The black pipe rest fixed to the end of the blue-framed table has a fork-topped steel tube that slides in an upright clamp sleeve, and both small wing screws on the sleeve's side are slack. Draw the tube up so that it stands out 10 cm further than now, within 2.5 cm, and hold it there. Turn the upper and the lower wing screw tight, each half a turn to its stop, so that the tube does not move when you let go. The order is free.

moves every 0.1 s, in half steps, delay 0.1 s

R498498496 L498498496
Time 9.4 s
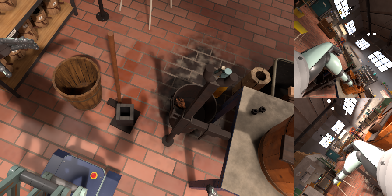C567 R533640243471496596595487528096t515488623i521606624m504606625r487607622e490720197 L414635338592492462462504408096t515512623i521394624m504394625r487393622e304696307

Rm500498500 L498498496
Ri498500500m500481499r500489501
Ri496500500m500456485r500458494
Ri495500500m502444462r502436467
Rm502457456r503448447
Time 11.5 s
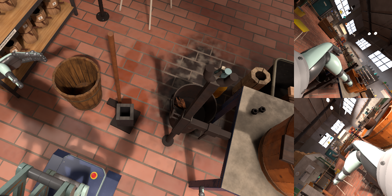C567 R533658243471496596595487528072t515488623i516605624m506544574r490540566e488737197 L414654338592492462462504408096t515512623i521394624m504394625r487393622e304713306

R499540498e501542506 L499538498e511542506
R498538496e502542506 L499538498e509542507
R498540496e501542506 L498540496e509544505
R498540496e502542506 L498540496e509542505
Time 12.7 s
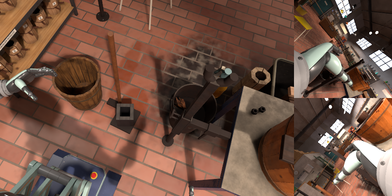C567 R533685243471496596595487528072t515488623i516605624m506544574r490540566e488764197 L414680338592492462462504408096t515512623i521394624m504394625r487393622e304740307

R498540496e502544504 L498540496e509544505
R500542496e502544506 L499540498e509544505
R501544497e501546506 L501542497e508546503
R499546498e498546505 L501544497e508546503
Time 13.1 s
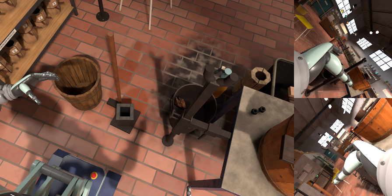C567 R533694243471496596595487528072t515488623i516605624m506544574r490540566e488773197 L414689338592492462462504408096t515512623i521394624m504394625r487393622e304749307

R499544498e500546504 L498544496e508546503
R498542496e502544504 L498542496e508546503
R498542496e500544504 L498542496e508546503
R499540498e502542504 L499540498e509544505
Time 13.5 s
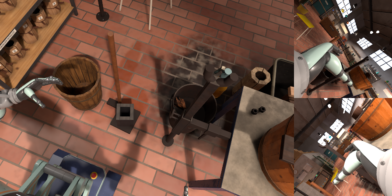C567 R533704243471496596595487528072t515488623i516605624m506544574r490540566e488782197 L414699338592492462462504408096t515512623i521394624m504394625r487393622e304758307

R499542498e500544504 L499542498e508544503
R501542497e500544504 L499542498e508544503
R500540496e500542504 L498540496e508544503
R498540496e502542504 L498538496e508542503
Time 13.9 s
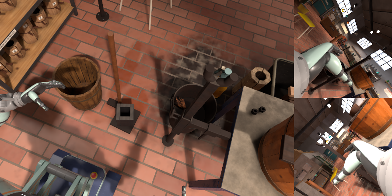C567 R533713243471496596595487528072t515488623i516605624m506544574r490540566e488791197 L414708338592492462462504408096t515512623i521394624m504394625r487393622e304767307

R499536498e504540505 L501534497e509540505
R499530498e508536503 L501530497e510538509
R499522498e510528502 L499522498e510530509
R498516496e505520502 L498514496e507520506
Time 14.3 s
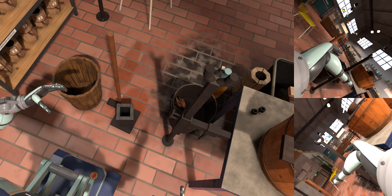C567 R533720243471496596595487528072t515488623i516605624m506544574r490540566e489799197 L414715338592492462462504408096t515512623i521394624m504394625r487393622e304776307

Le506510504
hold
L499500498
hold
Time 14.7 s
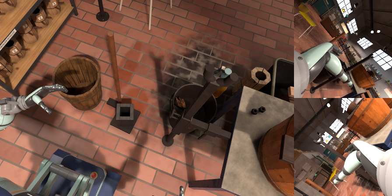C567 R533721243471496596595487528072t515488623i516605624m506544574r490540566e490802197 L414716338592492462462504408096t515512623i521394624m504394625r487393622e305778308

hold
R506510519496496495500t500501500
R512520543493490490500t500504501i500496501
R514528568489484485500t500507501i500493501
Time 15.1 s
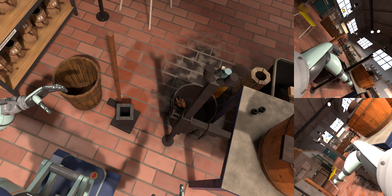C567 R533723246469498595594485530071t515489623i516605624m506544574r490540566e490802197 L414716338592492462462504408096t515512623i521394624m504394625r487393622e305778308

R513532586485482480500t500509501i500490501
R508532595484480477500
R504532596483478475500t500506500i500494500
R497530595483478475500t499505500i499496500e525482528
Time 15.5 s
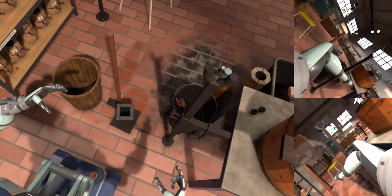C567 R535729264457513589586476545056t515498624i516595625m506544574r490540566e493801200 L414716338592492462462504408096t515512623i521394624m504394625r487393622e305778308

R492528593485480474500t500509501i500490501m500500499r500500499
R486526591486480473500t500502500i500499500m501500500
R483528588486478471500i500501500
R479526583486478471500
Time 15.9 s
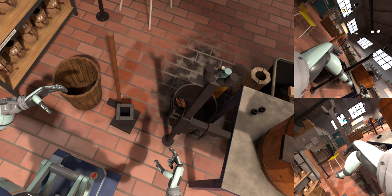C567 R532736283448532579572466561047t515504625i515589626m506544574r490540566e498797205 L414717338592492462462504408096t515512623i521394624m504394625r487393622e305778308

R475524580486480473500r500500501
R473524574488480472500m499500500
R471524571488480471500
R471524569489480470500
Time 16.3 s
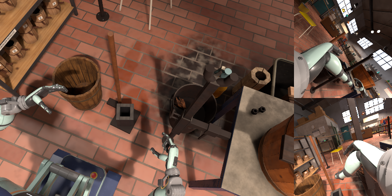C567 R527742300445550567554460574050t515502624i515591625m506544574r490540566e503792210 L414717338592492462462504408096t515512623i521394624m504394625r487393622e305778308

R469522565490478472500
R467522562490478472500e516476548
R467522560490480472500
R465524556490480472500
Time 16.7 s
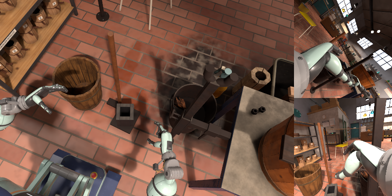C567 R520748313448566554532457584050t515502624i515591625m506544574r490540566e508787216 L414717338592492462462504408096t515512623i521394624m504394625r487393622e305778308

R468524553492478471500
R468524548492478471500
R468524546492478471500
R468522542492478471500
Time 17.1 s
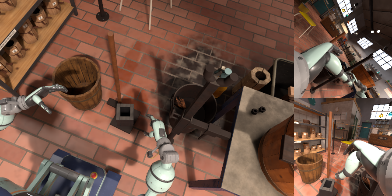C567 R514754324456580541509458590050t515502624i515591625m506544574r490540566e510782224 L414717338592492462462504408096t515512623i521394624m504394625r487393622e305778308

R469522539492478471500
R473524538492480471500
R472524536492478471500
R475524532492478471500
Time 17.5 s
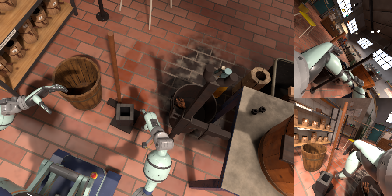C567 R508760332469590530486465593050t515502624i515591625m506544574r490540566e511777232 L414717338592492462462504408096t515512623i521394624m504394625r487393622e305778308

R476524530492478471500
R477524527492478471500
R478524525492478471500
R480524524492478471500
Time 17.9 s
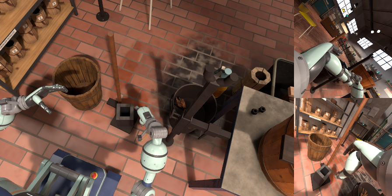C567 R504765338485597520465475590050t515502624i515591625m506544574r490540566e510772240 L414717338592492462462504408096t515512623i521394624m504394625r487393622e305778308

R483522522492478471500
R484522520490478472500
R486522519491478473500
R489522515491478473500
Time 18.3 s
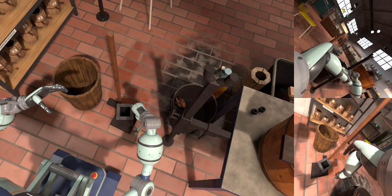C567 R501771343503599513447491584050t515502624i515591625m506544574r490540566e509767247 L414717338592492462462504408096t515512623i521394624m504394625r487393622e305778308

R493520514490478472500
R495520513490476472500
R497520512490476472500
R499520509490478472500
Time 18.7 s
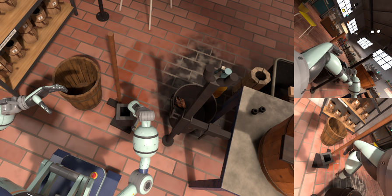C567 R501776346521597508434509574050t515502624i515591625m506544574r490540566e507763252 L414717338592492462462504408096t515512623i521394624m504394625r487393622e305778308

R501516508490478472500
R505516507488478472500
R507514506488478472500
R510514504486478473500
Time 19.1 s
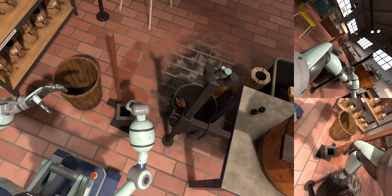C567 R502779348540592505427529562050t515502624i515591625m506544574r490540566e506759257 L414717338592492462462504408096t515512623i521394624m504394625r487393622e305778308

R512512503486478473500
R517508504486478473500
R518508501486478473500
R520506500486478473500
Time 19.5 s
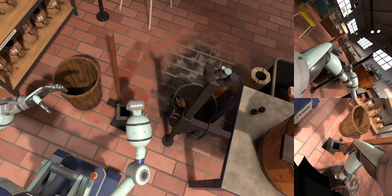C567 R506781349557582504426549546050t515502624i515591625m506544574r490540566e504755261 L414717338592492462462504408096t515512623i521394624m504394625r487393622e305778308

R522504500484480472500
R525500498484480472500
R527500497483480475500
R531498496483480475500
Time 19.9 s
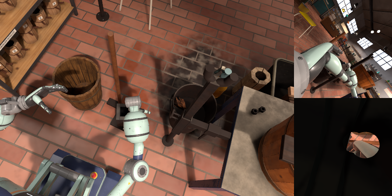C567 R512782350572570505432568529050t515502624i515591625m506544574r490540566e502751265 L414717338592492462462504408096t515512623i521394624m504394625r487393622e305778308

R531494496482482473500
R533490495480482474500
R534488494480482474500
R539486490478484474500
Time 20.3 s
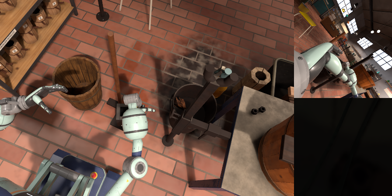C567 R520780350583555506444582510050t515502624i515591625m506544574r490540566e500747267 L414717338592492462462504408096t515512623i521394624m504394625r487393622e305778308

R539484490478484474500
R541478489478484474500
R543474488476486475500
R545470488476488475500
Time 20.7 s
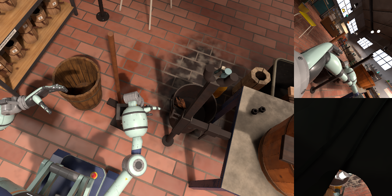C567 R529776349591540509461592491050t515502624i515591625m506544574r490540566e499743269 L414717338592492462462504408096t515512623i521394624m504394625r487393622e305778308

R542470487476488475500
R539468485476490475500
R537468484478492479500
R528472488483494485500
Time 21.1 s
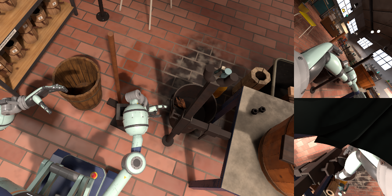C567 R538770347596524510479594472050t515502624i515591625m506544574r490540566e498739271 L414717338592492462462504408096t515512623i521394624m504394625r487393622e305778308

R519480488489496489500
R508490492
hold
R498498496
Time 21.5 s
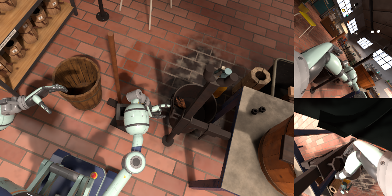C567 R542766346598519511486593465050t515502624i515591625m506544574r490540566e498737271 L414717338592492462462504408096t515512623i521394624m504394625r487393622e305778308

R498498494500500500500
R500498496t500502500i500498500
R514504498t500505500i500495500
R529510501t500505500
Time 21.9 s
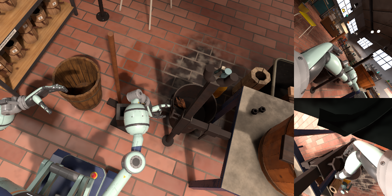C567 R543766346598519511486593465049t515503624i515590625m506544574r490540566e498737271 L414717338592492462462504408096t515512623i521394624m504394625r487393622e305778308

R534508494
R529502486t501515500i501485500m500500498r500500498
R522498484t500501500i500499500m501500500r500500499
R514498487t500511499i500489499m500500499r500500498
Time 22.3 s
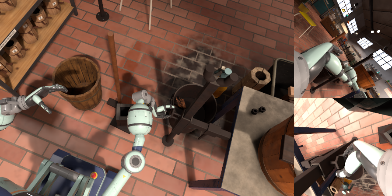C567 R550767346598519510486593465034t516513625i516580626m506544573r490540566e498737272 L414717338592492462462504408096t515512623i521394624m504394625r487393622e305778308

Rt499494500i499507500m500500501r500500501
hold
Ri500508500
Ri500502500
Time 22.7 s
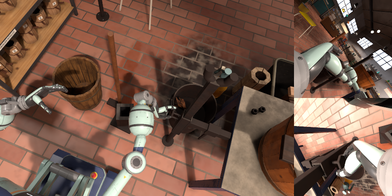C567 R551767345598519511486593465039t515510625i515584626m506544574r490540566e498737271 L414717338592492462462504408096t515512623i521394624m504394625r487393622e305778308

hold
R497498493
Rt500504500i500497500
Rt500505500i500496500
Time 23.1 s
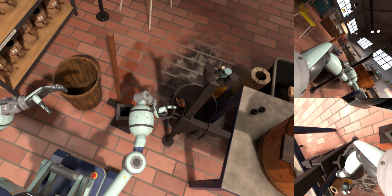C567 R551767345598519511486593465041t515508625i515585626m506544574r490540566e499737271 L414717338592492462462504408096t515512623i521394624m504394625r487393622e305778308

Ri500496500
Rt500504500i500496500
Ri500495500
Rt500503500i500495500
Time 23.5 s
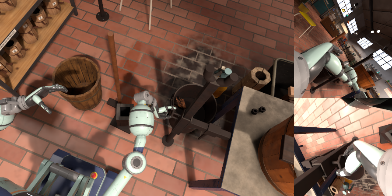C567 R551767345598519511486593465033t515514625i515580626m506544574r490540566e499737271 L414717338592492462462504408096t515512623i521394624m504394625r487393622e305778308

Rt500503500i500495500
Rt500504500i500499500
Rt500504500
Rt500504500
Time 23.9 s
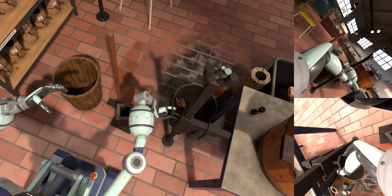C567 R551768345598519511486593465028t515517625i515578626m506544574r490540566e499737271 L414717338592492462462504408096t515512623i521394624m504394625r487393622e305778308

Rt500505500
hold
Rt501505499i501493499
Rt502516496i502481496m500500498r500500497
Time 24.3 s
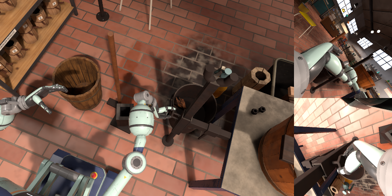C567 R551767345598519511486593465026t515520625i515578626m506544574r490540566e499737271 L414717338592492462462504408096t515512623i521394624m504394625r487393622e305778308

Rt503527492i504470492m500500497
Rt503530491i504468491m500500497r500500497
R496498495507504497500t503531490m500500497r500500497
R498500496521506489500m500500497
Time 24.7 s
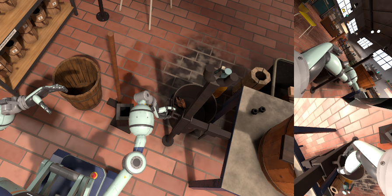C567 R551768345598519510486593466023t515522624i516576625m506544571r490540563e499737271 L414717338592492462462504408096t515512623i521394624m504394625r487393622e305778308

R498500496532508482500m500500497r500500497
R499500498535510481500m500500497r500501497
R499500498536510483500
R499500498536510483500t504530490m500500497r500501497
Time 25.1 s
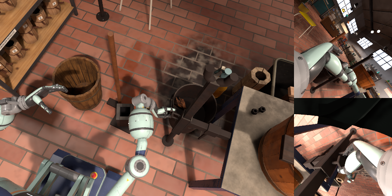C567 R551768345600506507494599488023t515522624i517576625m506544567r490541559e502740267 L414717338592492462462504408096t515512623i521394624m504394625r487393622e305778308

R502500499536510483500
R502500499536510483500i502468490m500500497r500501498
R502500499537510484500
R502500499537510484500
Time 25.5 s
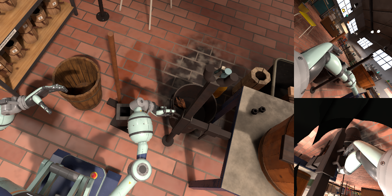C567 R551768345600495500505599514023t516522624i516576625m506544564r490542557e505744264 L414717338592492462462504408096t515512623i521394624m504394625r487393622e305778308

R503500501537510484500m500501499r500501499e490512507
R503500501538510486500
R503498501538510486500
R503498501538510488500
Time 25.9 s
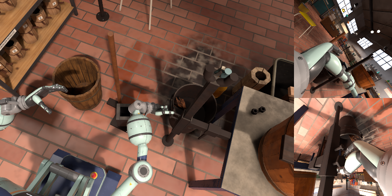C567 R551768345599487491516591539024t517521624i516575625m506545563r490543556e506746262 L414716338592492462462504408096t515512623i521394624m504394625r487393622e304778308

R503498501538508488500
R504498500538508488500
R504498500538508488500i503470491
R504496500539508490500
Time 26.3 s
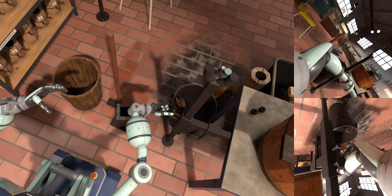C567 R551768346597484481525575561024t517521624i516574625m506545563r490543556e506749261 L414716338592492462462504408096t515512623i521394624m504394625r487393622e304778308

R504496500539508490500
R504496500539506490500
R504496500540506492500
R504496500540506492500t500533490i505472492
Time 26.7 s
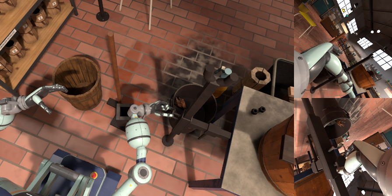C567 R551768346595485472531554578024t517520624i514573625m506545563r490543556e506752260 L414717338592492462462504408096t515512623i521394624m504394625r487393622e304778308

R504494500540506492500
R504494498540504492500
R504494498540504492500
R504494498540504492500
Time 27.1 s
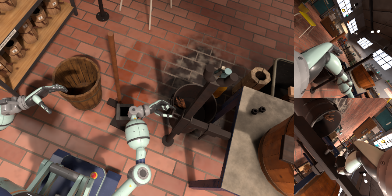C567 R551768346593490466535529589025t515519624i516573625m506545563r490543556e505755259 L414717338592492462462504408096t515512623i521394624m504394625r487393622e304778308

R504494498540504492500e485506511
R504494498540502492500
R504494498542502491500
R503494497542502491500t505534489i502474492
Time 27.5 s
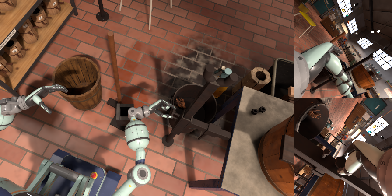C567 R551768346593497463537501593025t513518625i517572625m506545563r490543556e505757259 L414717338592492462462504408096t515512623i521394624m504394625r487393622e305778308

R505494496540500492500
R505494496541500494500
R503494497533500495500t507535489
hold
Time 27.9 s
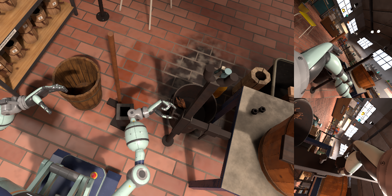C567 R551768346593504464536473589025t513518624i516572625m506545563r490543556e504759258 L414716338592492462462504408096t515512623i521394624m504394625r487393622e305778308

hold
hold
hold
Rt503518496i501487497
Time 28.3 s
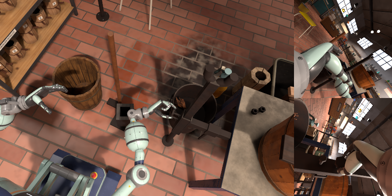C567 R551768346593504464536469588025t514518624i516572625m506545563r490543556e504760258 L414716338592492462462504408096t515512623i521394624m504394625r487393622e305778308

Rt499500500i500499500
Rt500499500i500501500
hold
Rt500501500i500501500
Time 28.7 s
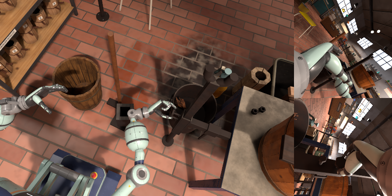C567 R551768346593504464536469588029t513515625i516573625m506545563r490543556e504760259 L414717338592492462462504408096t515512623i521394624m504394625r487393622e305778308

Rt501500500i500501500
Rt501497499i500505500m500500501
Rt502494499i500509500m500499505r500498505
Rt502491499i500512500m500500506r500497506
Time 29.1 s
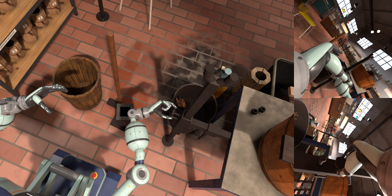C567 R551768346593504464536469588032t514513624i516576625m506545563r490543556e504760259 L414717338592492462462504408096t515512623i521394624m504394625r487393622e305778308

Rt501492500i500511500m500500506r500498508
Rm500500506r500499506
Rt500499501m500499505
Rr500500502
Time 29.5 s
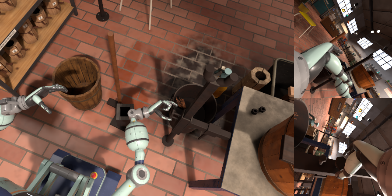C567 R551768346593504463536469588047t515505624i515588625m506544571r490540564e504760259 L414717338592492462462504408096t515512623i521394624m504394625r487393622e305778308

Rm500500502
R497498497
R493498499
R489488500498500501500
